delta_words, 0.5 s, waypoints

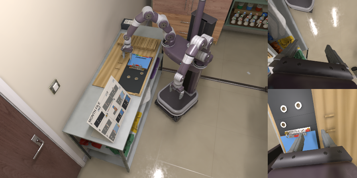R -150 1346 1342, -9 97 -23, -95 -1 32, 60. L 268 1368 913, 0 100 0, 66 0 -75, 94. Base. Camera 1482, -5 81 58, 100 6 0

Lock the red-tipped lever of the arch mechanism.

done
